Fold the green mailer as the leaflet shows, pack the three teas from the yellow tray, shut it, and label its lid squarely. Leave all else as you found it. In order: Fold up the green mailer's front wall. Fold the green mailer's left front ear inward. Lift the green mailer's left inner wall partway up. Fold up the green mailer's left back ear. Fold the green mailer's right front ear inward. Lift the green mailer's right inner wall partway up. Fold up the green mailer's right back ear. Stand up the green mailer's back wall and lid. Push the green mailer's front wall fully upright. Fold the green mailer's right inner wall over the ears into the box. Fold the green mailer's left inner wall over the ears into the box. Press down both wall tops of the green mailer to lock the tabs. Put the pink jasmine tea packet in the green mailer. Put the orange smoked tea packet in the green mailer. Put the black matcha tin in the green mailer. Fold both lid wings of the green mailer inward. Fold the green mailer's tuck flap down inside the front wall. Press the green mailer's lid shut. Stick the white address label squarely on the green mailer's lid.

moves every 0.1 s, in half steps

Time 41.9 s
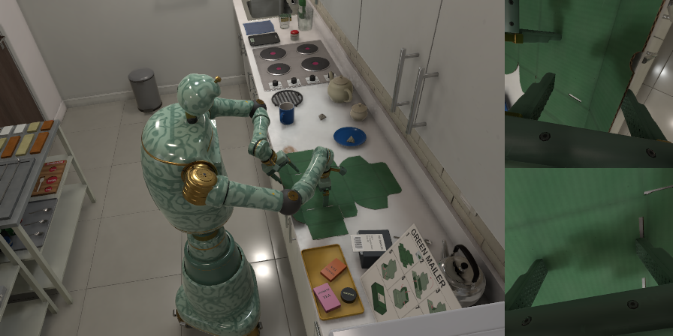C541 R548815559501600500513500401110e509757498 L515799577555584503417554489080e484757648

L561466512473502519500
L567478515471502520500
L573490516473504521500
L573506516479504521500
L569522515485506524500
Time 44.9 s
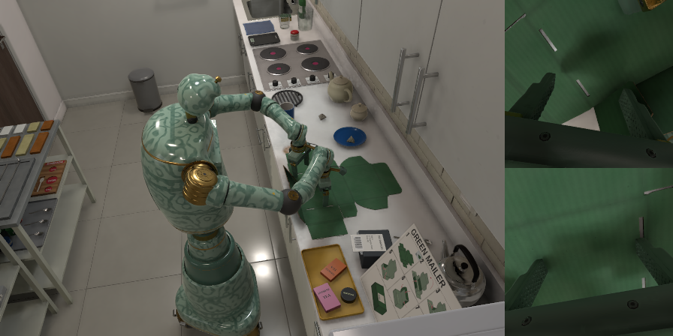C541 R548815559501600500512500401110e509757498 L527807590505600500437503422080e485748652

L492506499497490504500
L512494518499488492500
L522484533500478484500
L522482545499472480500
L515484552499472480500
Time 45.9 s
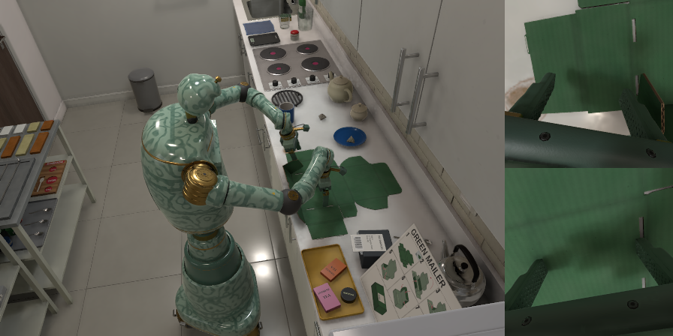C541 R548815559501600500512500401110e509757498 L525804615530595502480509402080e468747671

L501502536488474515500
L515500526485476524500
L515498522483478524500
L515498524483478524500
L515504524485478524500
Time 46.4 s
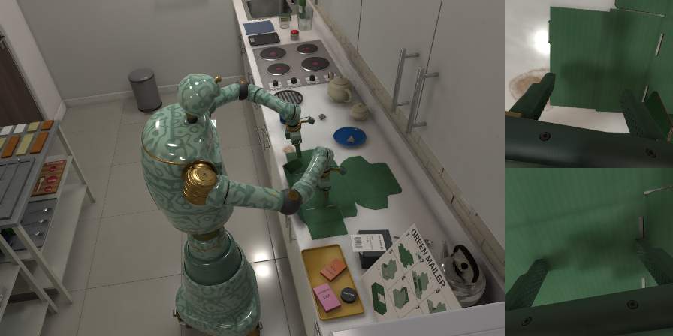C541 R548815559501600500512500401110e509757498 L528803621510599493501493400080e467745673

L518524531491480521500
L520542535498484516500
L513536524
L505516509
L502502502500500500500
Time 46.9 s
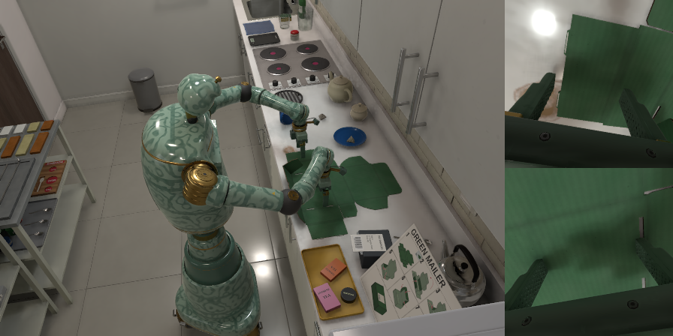C541 R548815559501600500512500401110e509757498 L531810626501600491511491401080e470746671

hold
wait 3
L502502500
L504504501
hold
hold
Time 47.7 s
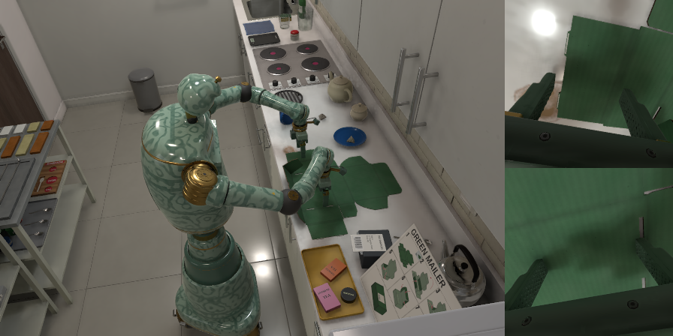C541 R548815559501600500512500401110e509757498 L531810627501600491511491401080e470747670

hold
L502512498
L504522499
L506526497
L507522495
L504512488500502500500
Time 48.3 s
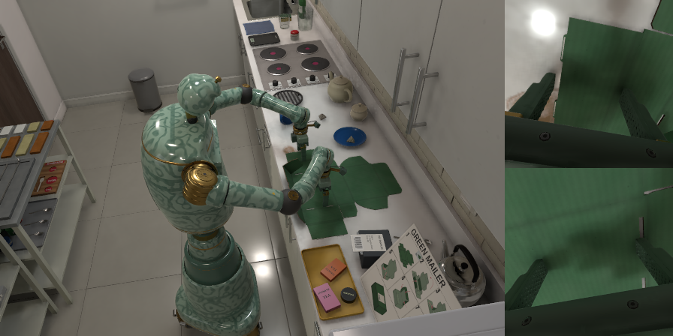C541 R548815559501600500512500401110e509757498 L532814626501600491511491401080e470749669

L504502482
L504494482
L504484488
L504474486
L504466482496500499500
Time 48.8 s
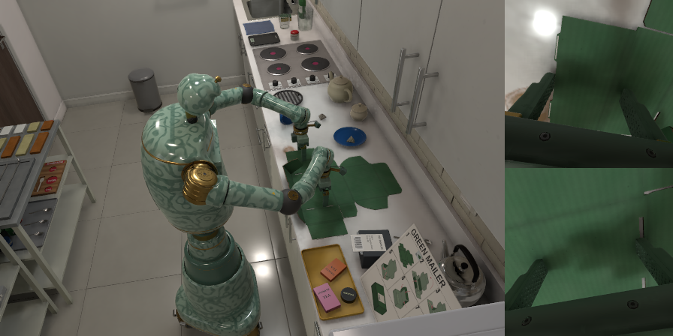C541 R548815559501600500512500401110e509757498 L532812624501600492510492401081e471748669

L505460476492500499500
L506458473488500498500
L507458467486502498500
L507468467484502498500
L505500495
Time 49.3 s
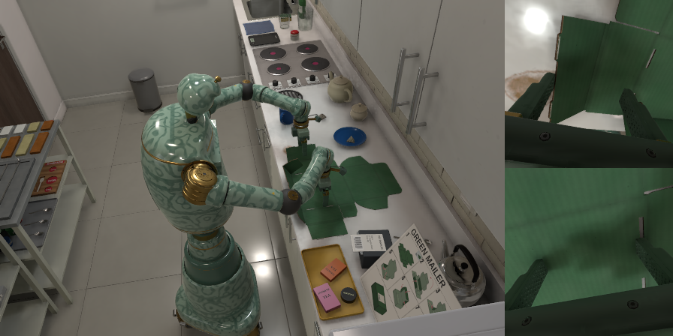C541 R548815559501600500512500401110e509757498 L532802620502599487510487401081e472743669

L501536524
L499562534498500500500
L501564526500500500500
L501540506492500499500
L503510490480500497500
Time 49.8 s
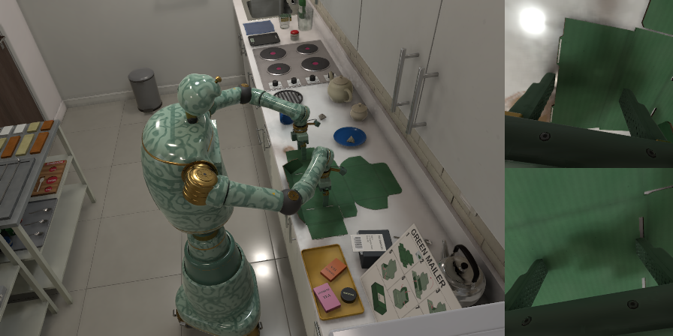C541 R548815559501600500512500401110e509757498 L532812625502599484510484402080e469749670

L504480486472500496500
L502464486472500496500
L503456478478500497500
L504458470484500500500
L507464463486500500500
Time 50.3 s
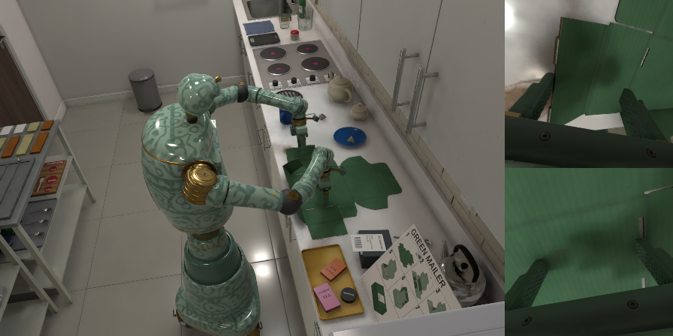C541 R548815559501600500512500401110e509757498 L532804622504593464510464407081e465748673

L508472455484500498500
L508466441482502498500
L509452431484502498500
L512448425
L513456421494500501500
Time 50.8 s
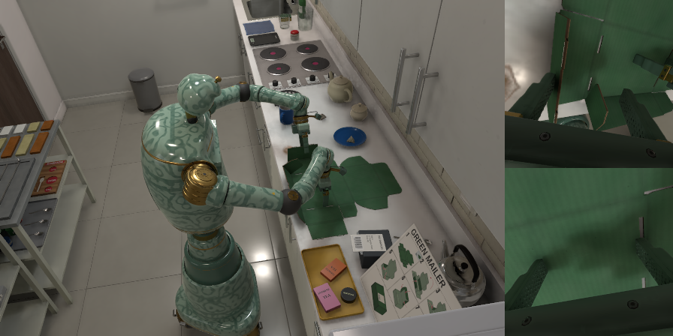C541 R548815559501600500512500401110e509757498 L533794610505589454509454412080e469746671

L513466417
L513474415
L513486415
L513494419
L509500447
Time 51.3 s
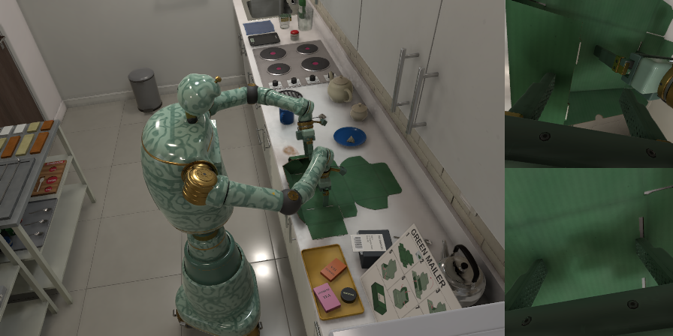C541 R548815559501600500512500401110e509757498 L536787587505588453509453412080e480745661

L504500486
L498490532504500501500
L494476562508500501500
L492464576516500502500
L502462575522500501500
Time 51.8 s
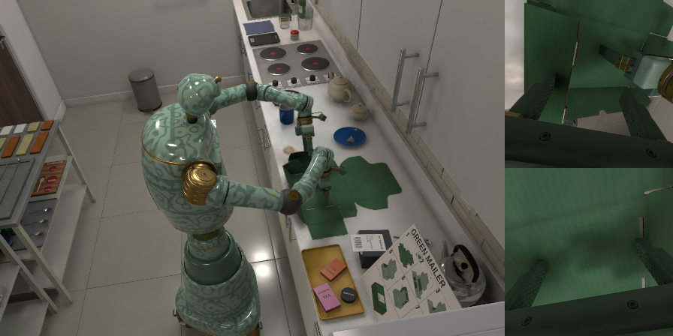C541 R548815559501600500512500401110e509757498 L535782594504591459509459409080e478740664

L544480560527498497500
L589506546527498494500
L608530537527496492500
L602548534525496491500
L575574530523498493500
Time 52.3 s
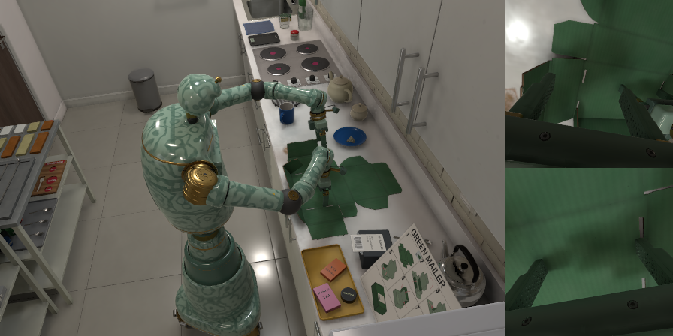C541 R548815559501600500512500401110e509757498 L554785606510598480510479403080e487736654

L543598524519500494500
L522614517514500498500
L510610513512500500500
L505572507
L504530503
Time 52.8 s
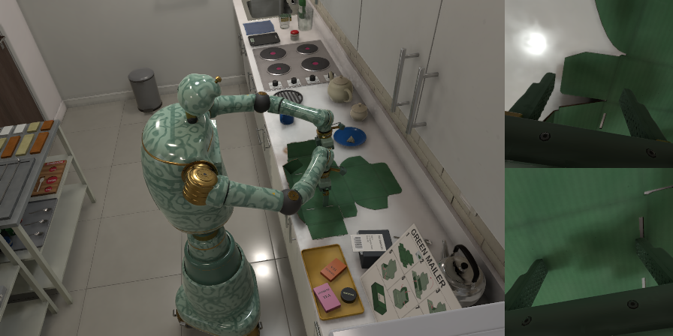C541 R548815559501600500512500401110e509757498 L560809609511599491510490401080e489747645

hold
L502502502
L502504502
L500514500
L498526498
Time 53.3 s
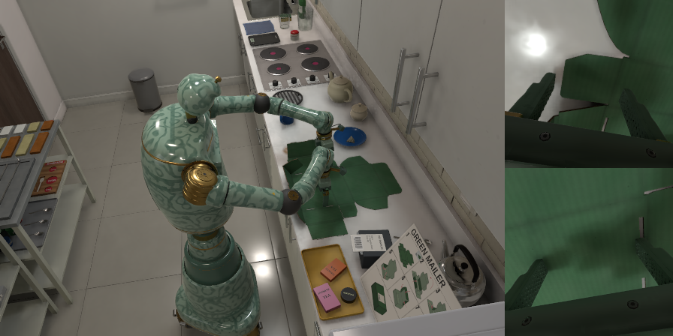C541 R548815559501600500512500401110e509757498 L560811609511599492510490401080e489747645

L498528498500498502500
L500522498
L503512490
L505504480
L504494482
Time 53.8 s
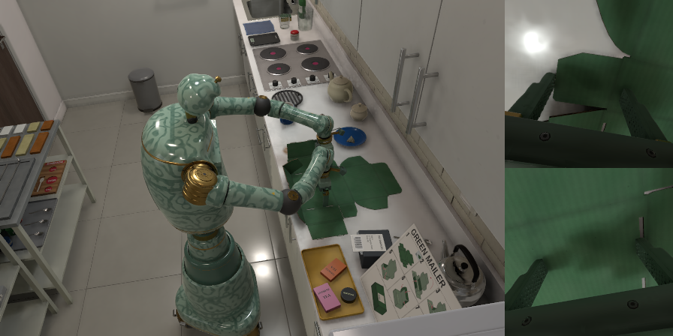C541 R548815559501600500512500401110e509757498 L560814607511599492511491401081e490749642

L504484488
L504474486
L504470484
L505468480494502499500
L505472480
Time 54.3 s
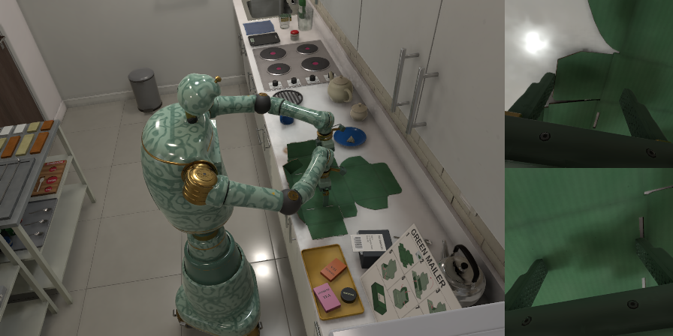C541 R548815559501600500512500401110e509757498 L560808606511599492511491401081e490746643

L503496494492500499500
L501522510492500499500
L500538516492500499500
L500536514492500499500
L502524500494500499500
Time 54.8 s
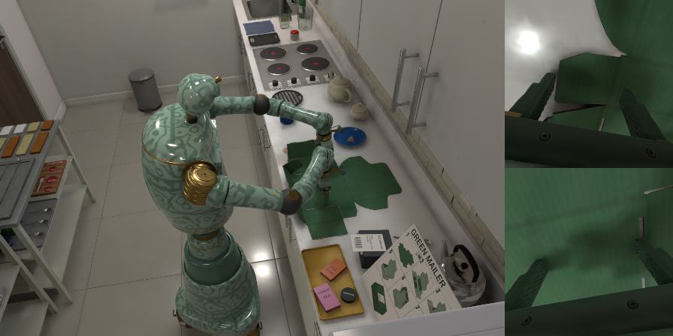C541 R548815559501600500512500401110e509757498 L560813608512598486510485402080e489749645

L504510488494500499500
L504490484486500498500
L504472488478500497500
L504460486472500496500
L504452482468500496500
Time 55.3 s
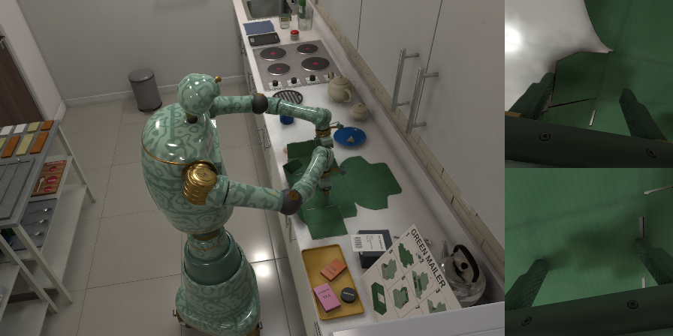C541 R548815559501600500512500401110e509757498 L560807605513595471510470405080e487750648

L505448476464500495500e488492527
L506448469466500495500
L508454459478500497500
L509464449
L511484435508502501500
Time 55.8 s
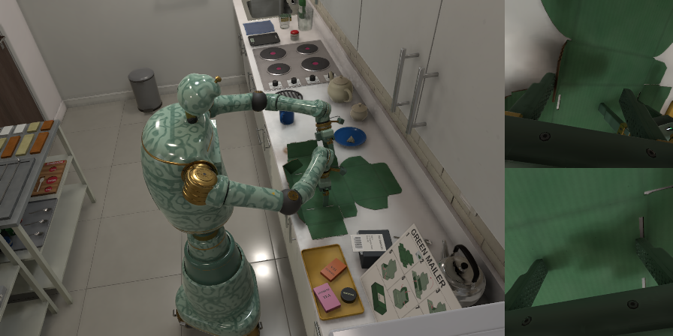C541 R548815559501600500512500401110e509757498 L561796597515588454509453412080e486748651

L512506425518502502500
L512530423520500503500
L511546431516498502500
L509562445
L507568461502500500500
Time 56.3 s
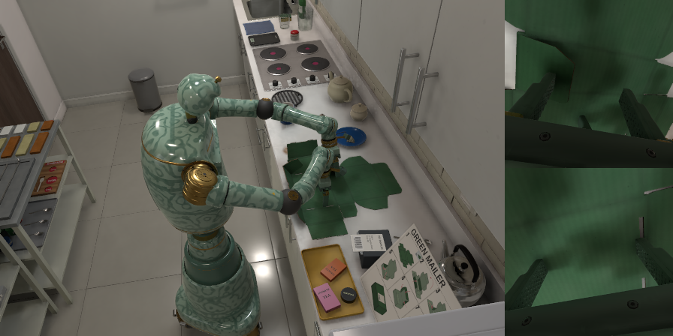C541 R548815559501600500512500401110e509757498 L563805578514593466510465407080e493748634

L503550480
L500514498500500500500
L499466522504500501500
R496518499 L497432550510500501500
R496482497 L493428584518500502500
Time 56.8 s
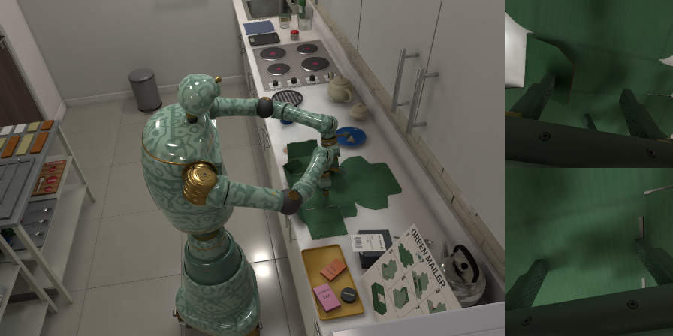C541 R547815559500600500512500401110e509757498 L563800583514595472510470405080e493747635

R497442492500500502500 L487448597524500503500
R494414471500502498500 L473458563520508503500
R485416446 L460458515512518504500e494468529
R478436422500500498500 L460472485510526503500
R476452410500500498500 L467488477510532503500
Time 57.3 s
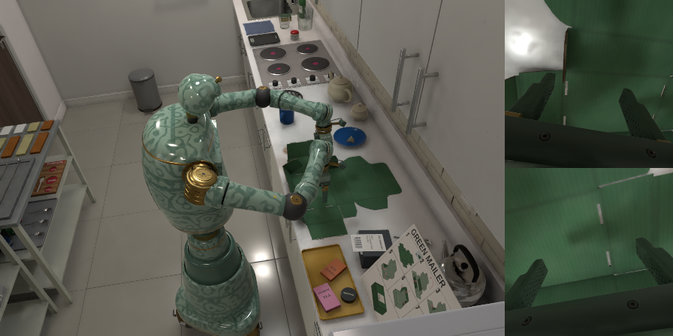C541 R544798547502600501512500401110e511749484 L556791592509598484496484401080e492739644

R470462405 L471498474510534503500
R464466406500500498500 L471500476510534503500
R449476411 L471500476510534503500
R434486417499500496500e462494408 L471500476510534503500
R423496429499500496500e457500416 L473500476510534503500
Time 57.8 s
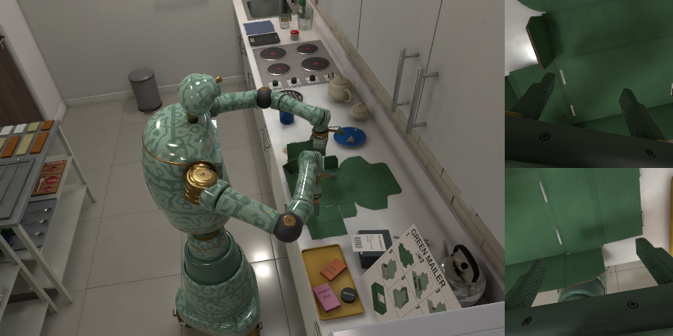C541 R532791524506600501512500401110e505744458 L548791586503600491466492406080e493738641

R413504438501500496500e454500425 L473500478510534501500
R411508444500500498500e451500429 L473500476510534501500
R414510446498500498500 L471504476510534503500
R444508466 L467524477508530503500
R478504487500500500500 L462548481506526503500
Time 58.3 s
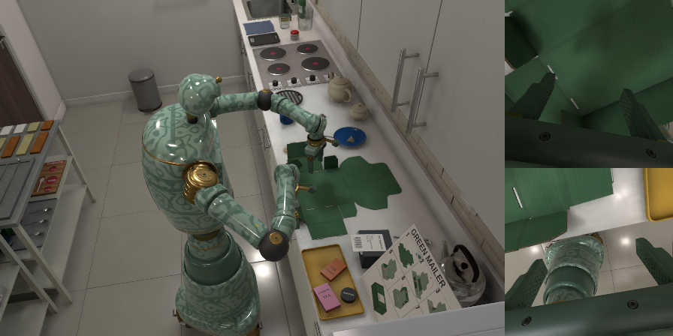C541 R514793512509600501512500401110e494744442 L541794580500600498441498419080e494739638

R496500499 L459574487504516501500
L465582493502506500500
L476556497
L490522499
hold
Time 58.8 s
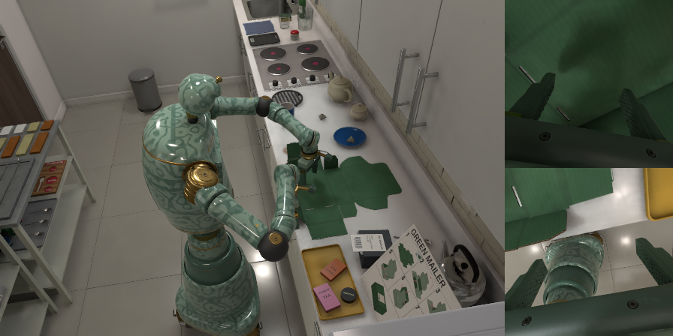C541 R514793512509600501512500401110e493744441 L535807578500600499437499422080e492747638

hold
hold
hold
L498498502
L498496502
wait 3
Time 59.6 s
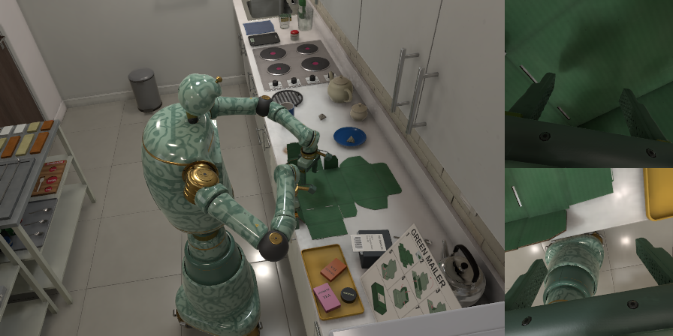C541 R514793512509600501512500401110e493744441 L534807579500600499437499422080e492747638

R504534501502500486470 L498518500500500500530
R510566501504500472500 L496534499
R514574502505500466500 L496538499
R518562502505500466500 L498532500
R522554503505500466500 L500530500
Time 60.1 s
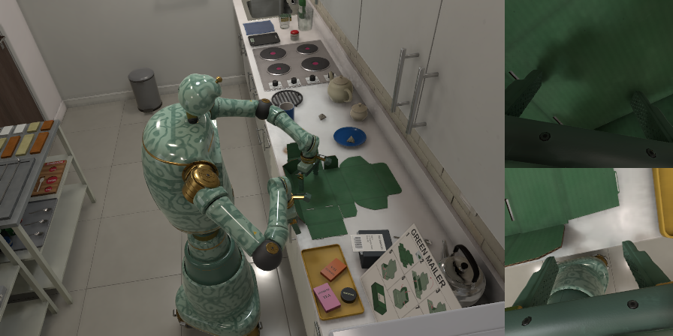C541 R517806513529596503512500401080e487754440 L534814579500600499437499422110e491751637

R528542504504500468500 L500526500
R548514506502500482500 L500524502
R567486511500500500500
R573474528498500512500
R565474543498500518500
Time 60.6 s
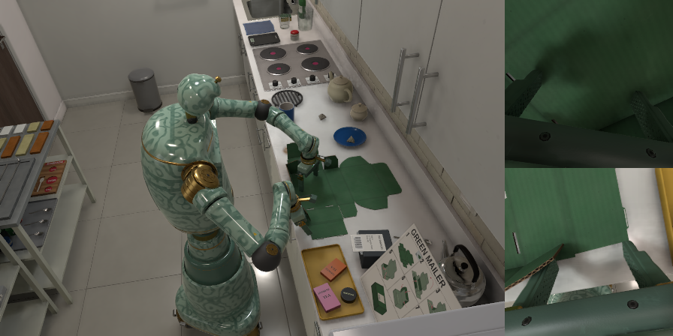C541 R529809515539592504512499401080e489757444 L534815578500600499437499422110e491752637

R548478561499500520500
R531482573499500520500
R506492579497500524500
R483502580496500528500
R460514571496500530500
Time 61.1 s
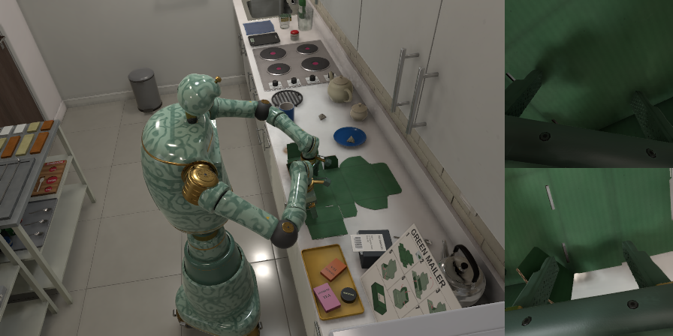C541 R534805534518598502512500401080e503755464 L534815578500600499437499422110e491752637

R446520553496500530500
R462516529497500520500
R491504507
R526492485503500490500
R551484464505500478500
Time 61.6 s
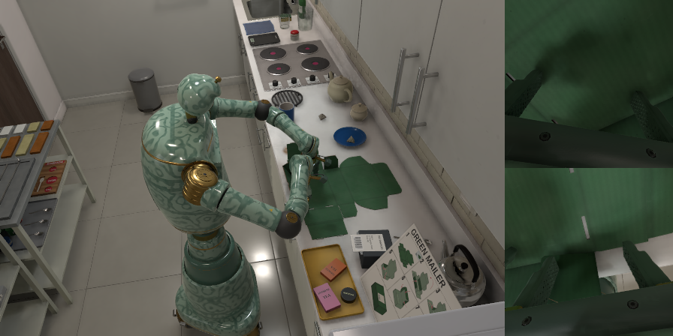C541 R528807540507600501512500401080e506755470 L534815578500600499437499422110e491752637

R552484444504500472500
R540490431504500472500
R518498424503500474500
R506504424502500482500
R514504441504500503500
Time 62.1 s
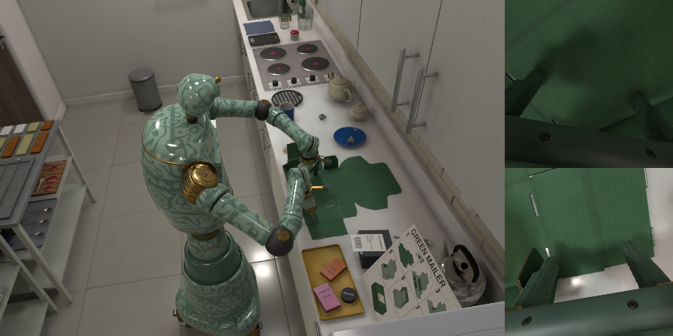C541 R536805522529596504512500401080e497755452 L534815578500600499437499422110e491752637

R529498462505500523500
R540494473507498535500
R540498475507498535500
R540518471504498529500
R538540469499500522500
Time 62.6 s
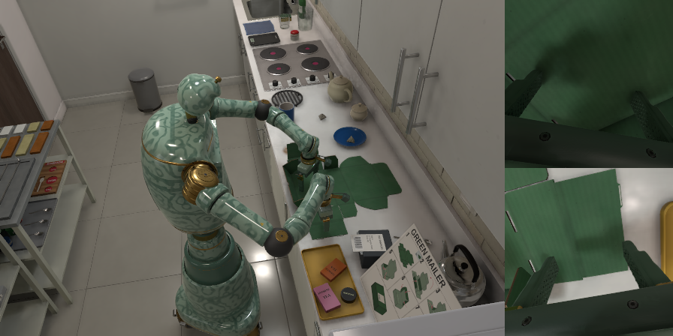C541 R544806514505599509512509401080e498752451 L534815578500600499437499422110e491752637

R525534479498500512500
hold
R502502498
hold
R504504501
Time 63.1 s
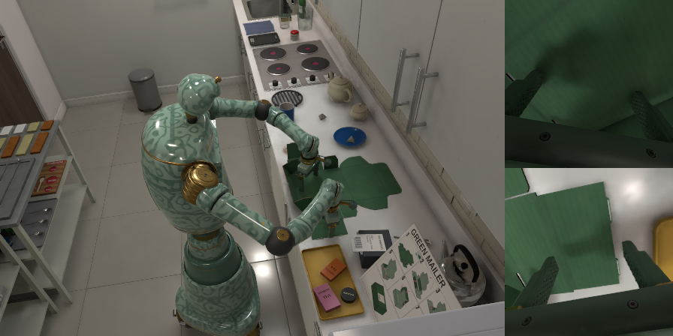C541 R547810511500600509512509401080e499753453 L534815578500600499437499422110e491752637

R504514503
R505524505
R505528505
R505522505
R502512512
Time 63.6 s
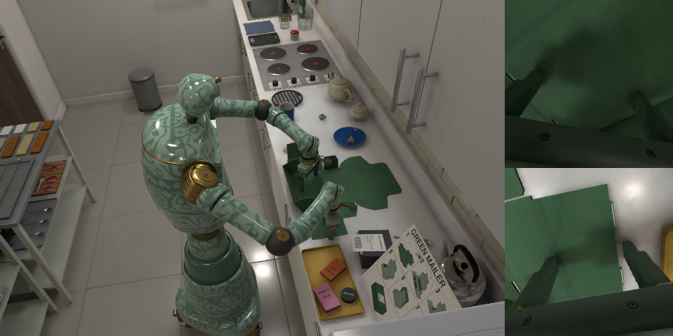C541 R548815511499600509512509401080e499756455 L534815578500600499437499422110e491752637

R499504520
R499496520
R500486512
R500474514
R500466516
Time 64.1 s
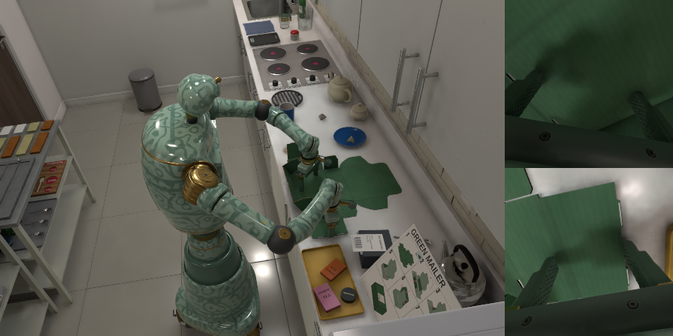C541 R547812513500600507511507401081e500755456 L534815578500600499437499422110e491752637

R499460522506500501500
R498458528510500501500 L498524500
R497458534516500502500
R497466534518498502500
R501500508
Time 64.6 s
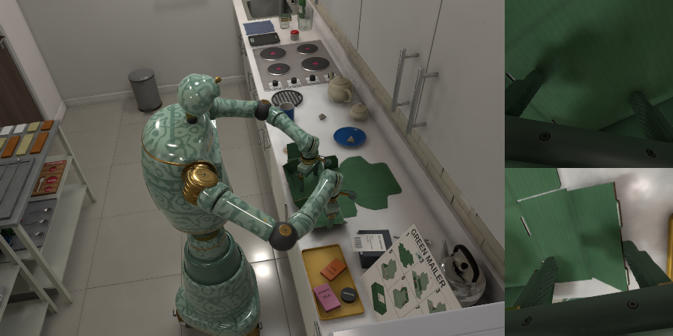C541 R547802518499599514511514402081e501750455 L534815578500600499437499422110e491752637

R505536476
R506562467502500500500e478536487
R505564474500500500500
R503542492508500501500
R501510510520500503500
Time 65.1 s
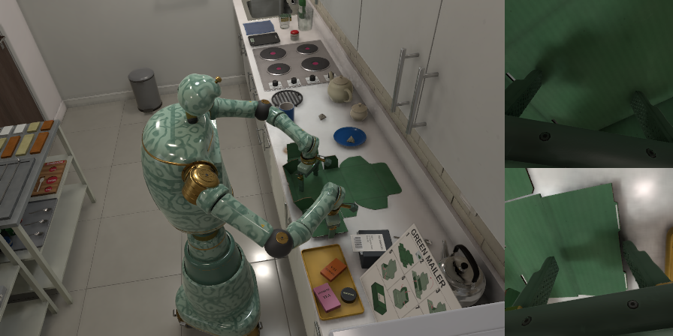C541 R548813513499599517512517402080e497757453 L534815579500600499437499422110e491752637

R500480516528500504500
R500462514528500504500
R499456520522500503500
R498458528516500502500
R497466538514500502500
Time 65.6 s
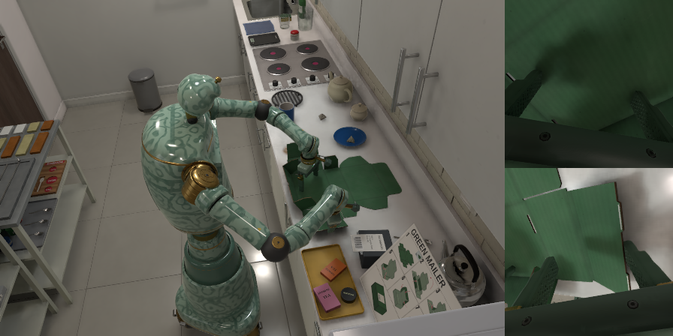C541 R547806515497594535511535407081e495756449 L534815579500600499437499422110e491752637

R496472546516500504500
R494464560518498504500
R493452568516500502500
R492448574
R491454580506500501500
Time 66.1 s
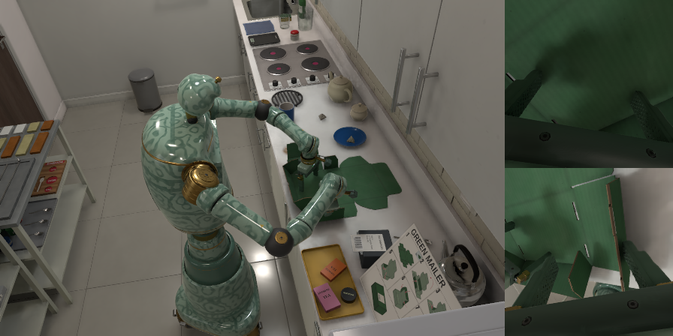C541 R546794530495589545510546412080e499754454 L534815579500600499437499422110e491752637

R491466584
R491474586
R491486586
R491496582
R495500552
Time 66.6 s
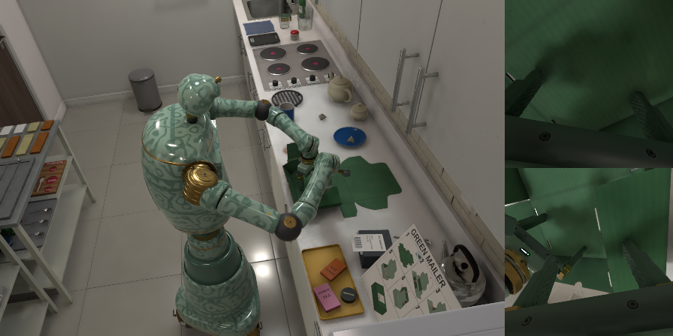C541 R543788551495589546510547412080e506752467 L534815579500600499437499422110e491752637

R500500514500500500500
R506490471496500499500
R510476439492500499500
R512464425484500498500
R520464428478500497500
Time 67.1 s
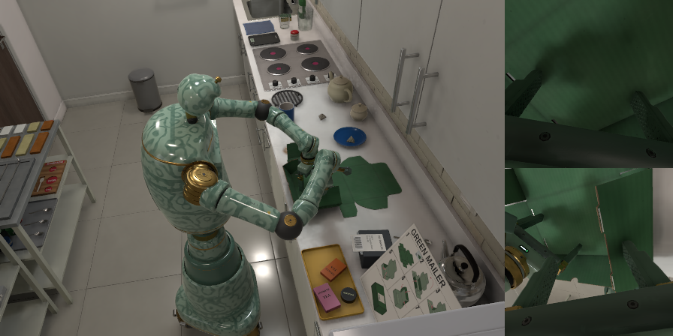C541 R544783544496591541511541409080e506747463 L534815579500600499437499422110e491752637

R557480453475502493500e514468516
R598506477476502487500
R614530493478502485500
R608548492478504485500
R578574490480504487500
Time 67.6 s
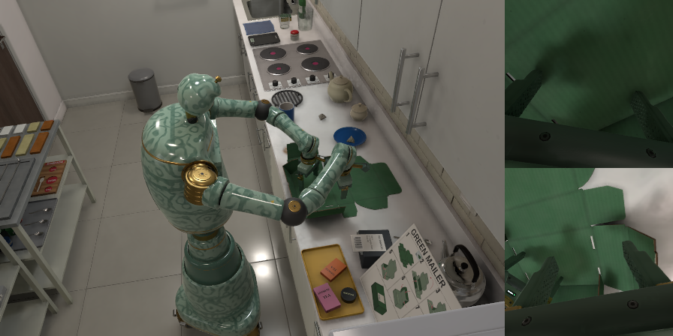C541 R565786537505598521512521403080e511743475 L534815579500600499437499422110e491751637

R548600490483502492500
R526616489487500494500
R515610490488500496500
R507572495
R502530498
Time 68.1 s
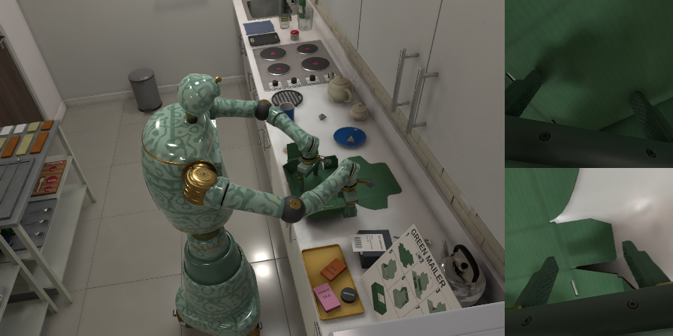C541 R571810535509599510512509401080e510752484 L534815579500600499437499422110e491751637

R502506498
hold
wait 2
R504502501
R506504501
hold
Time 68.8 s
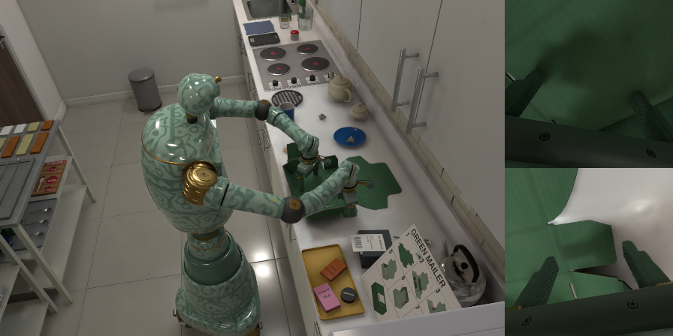C541 R571811535509599510512509401080e510752484 L534815579500600499437499422110e491751637

hold
hold
R502512502
R499522504
R497526504
R497520504
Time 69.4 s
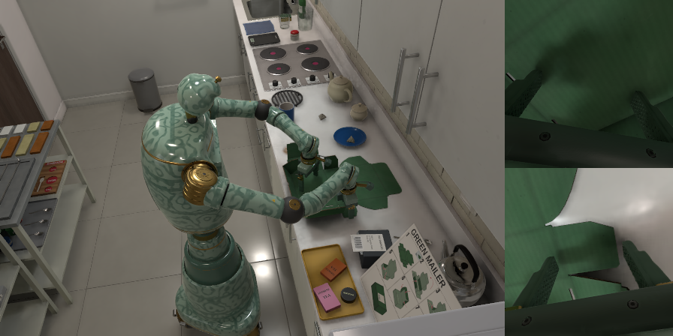C541 R571814535509599510512509401080e510754485 L534815579500600499437499422110e491751637

R498512512
R499504520
R499494520
R500484514
R500474516
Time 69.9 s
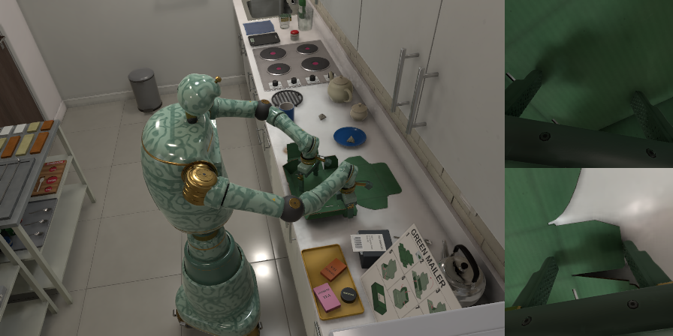C541 R571814537509599509511507401081e510754487 L534815579500600499437499422110e491751637

R500472518
R499470522
R497472522508500501500
R499494510
R501522492510500501500
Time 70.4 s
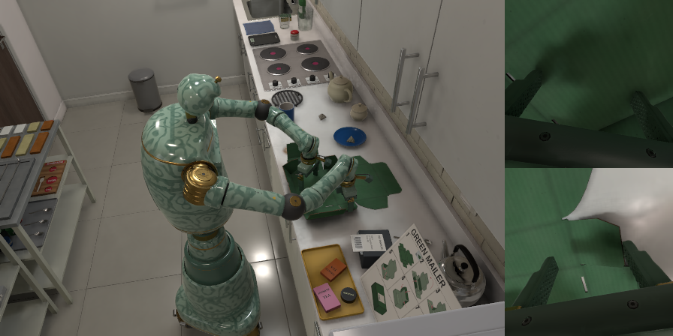C541 R571807539510599510512509401081e511751486 L534815579500600499438499422110e491751637

R502538486
R502538488508500503500
R500524502508500503500
R500508514508500501500
R500490516512500502500
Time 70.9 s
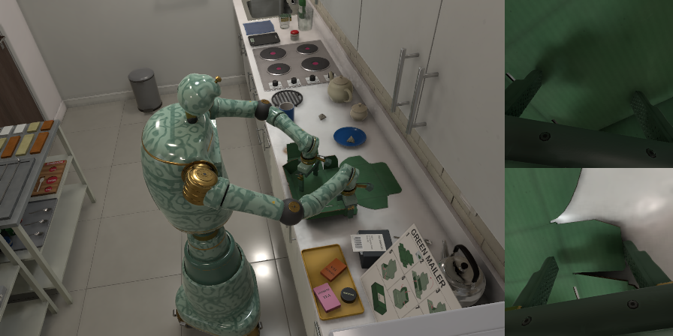C541 R571814537509598516512515402081e509755484 L534815579500600499438499422110e491751637

R500474516522500503500
R500460518530500504500
R497454522534500504500
R496450530536500505500
R495450536536500505500
